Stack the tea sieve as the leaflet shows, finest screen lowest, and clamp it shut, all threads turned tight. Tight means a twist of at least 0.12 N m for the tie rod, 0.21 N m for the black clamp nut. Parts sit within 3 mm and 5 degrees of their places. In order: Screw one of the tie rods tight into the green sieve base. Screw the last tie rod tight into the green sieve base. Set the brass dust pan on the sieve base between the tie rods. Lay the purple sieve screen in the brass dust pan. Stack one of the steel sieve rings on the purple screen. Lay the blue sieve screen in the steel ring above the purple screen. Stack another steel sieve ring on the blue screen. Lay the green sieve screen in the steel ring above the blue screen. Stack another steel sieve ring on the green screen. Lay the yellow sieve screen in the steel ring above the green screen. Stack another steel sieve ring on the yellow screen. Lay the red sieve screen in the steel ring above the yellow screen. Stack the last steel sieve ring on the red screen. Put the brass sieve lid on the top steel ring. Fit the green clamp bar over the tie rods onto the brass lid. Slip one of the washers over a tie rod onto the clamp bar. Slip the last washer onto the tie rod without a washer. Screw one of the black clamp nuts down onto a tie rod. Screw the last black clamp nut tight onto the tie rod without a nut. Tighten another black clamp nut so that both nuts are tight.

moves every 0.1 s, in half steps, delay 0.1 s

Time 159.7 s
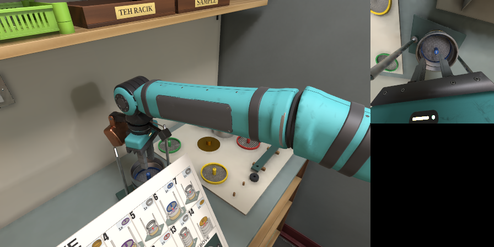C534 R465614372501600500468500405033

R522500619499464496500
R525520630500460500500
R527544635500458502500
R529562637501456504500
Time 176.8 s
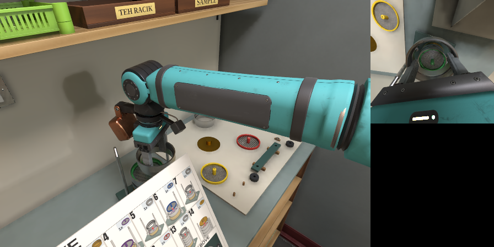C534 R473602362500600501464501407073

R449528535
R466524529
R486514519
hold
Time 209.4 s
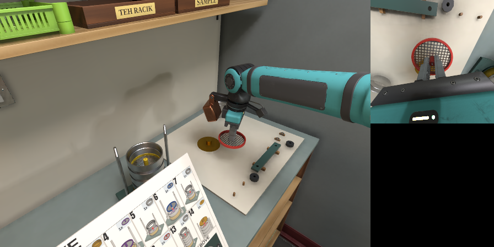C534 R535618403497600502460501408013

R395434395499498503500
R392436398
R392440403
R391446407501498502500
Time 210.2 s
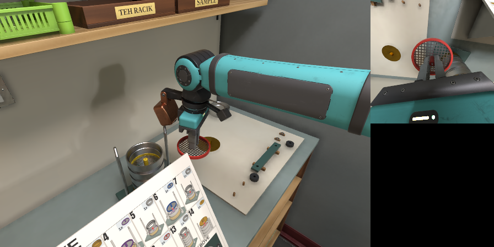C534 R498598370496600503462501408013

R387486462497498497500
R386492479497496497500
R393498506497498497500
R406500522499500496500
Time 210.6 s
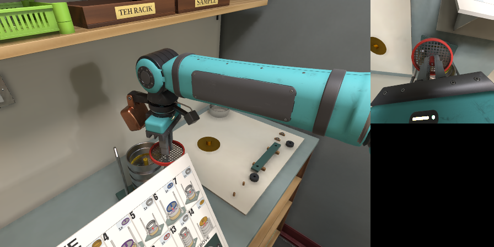C534 R479596363498600501463500407013

R429498527
R452498525
R476496516
hold
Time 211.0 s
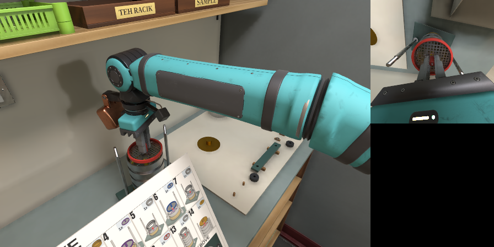C534 R465596367501600500463500407013

hold
hold
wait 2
R504498500
R507498502
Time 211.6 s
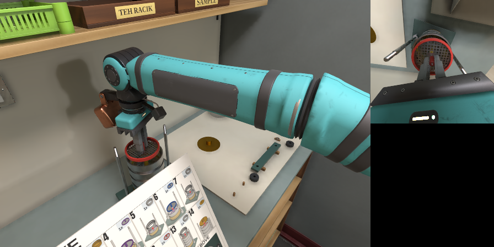C534 R464596368500600500463500407013

hold
hold
hold
R502506499
R504518499
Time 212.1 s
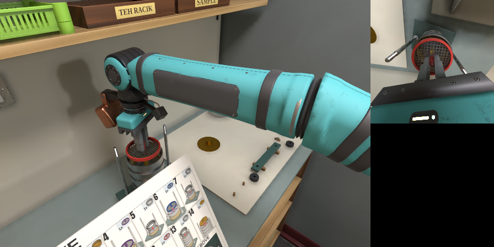C534 R464596368500600500463500407013

R504528499
R504530499
R504528499
R502526499
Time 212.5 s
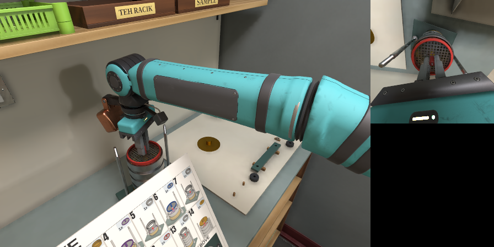C534 R464600368500600500463500407013

R502516499
R502506499
hold
hold
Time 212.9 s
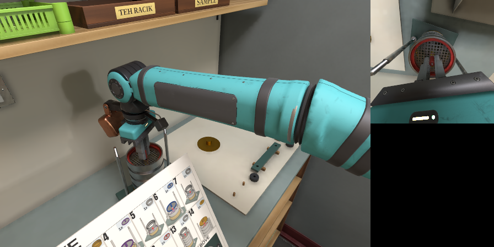C534 R464604368500600500463500407013

R504498499500500500519
R504494499
R504480499
R503466501500500500510
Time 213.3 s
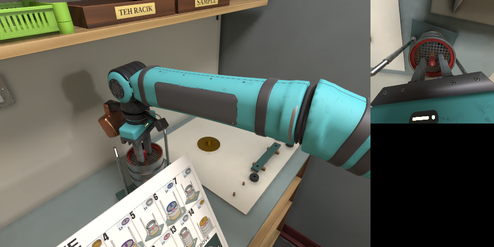C534 R464604368500600500463500407032

R505458507
R508458514500500500516
R518468534501500502500
R525480557501502504500
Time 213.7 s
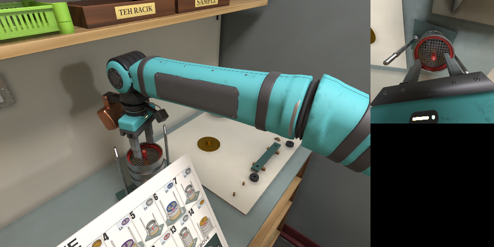C534 R465598369500600500463500407058

R536496580502502506500
R540508596502502506500
R546516604502502506500
R552522608502502506500
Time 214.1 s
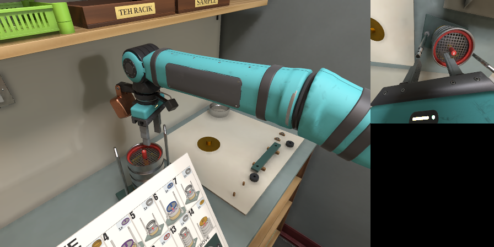C534 R470597383497600501462500407058

R562528615503502507500
R571536624505502507500
R580540629505502507500
R585542631505500507500
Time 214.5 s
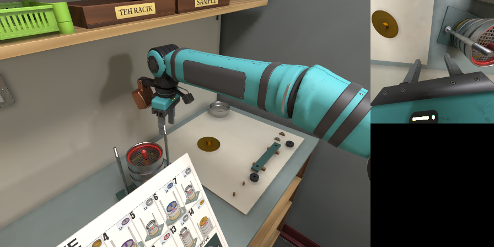C534 R480603403493600502461500408058

R588544632503500507500
R588544632503500507500
R588542632505500507500
R588540632505500507500
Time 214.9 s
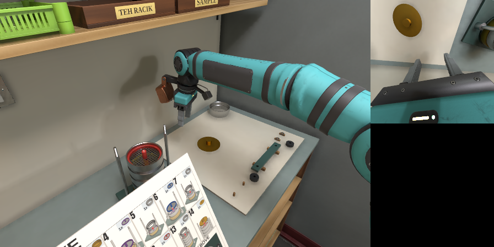C534 R495611426489599504461499408058

R588540632505500507500
R586540633505500507500
R584540634505500507500
R582538635505500507500
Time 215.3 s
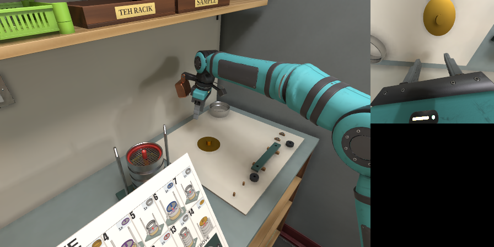C534 R510618449485599506461499408058

R582538635505502507500
R582538633503502507500
R579536632505502507500
R576534628505500507500
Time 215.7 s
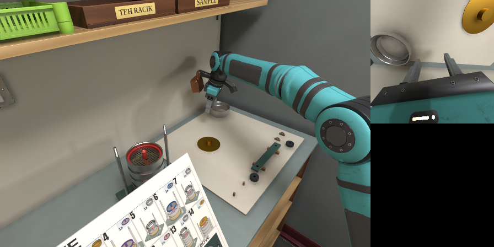C534 R524625472480598508461499408058

R568530614504500505500
R559526597502500506500
R543518571
R529510548503502503500
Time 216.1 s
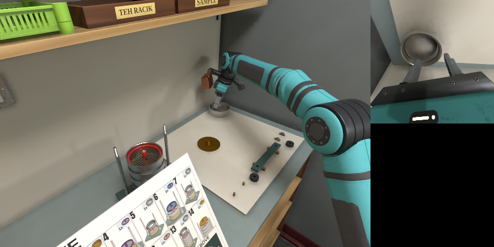C534 R535631492477597509461499408058

R515504524
R506500508
hold
hold
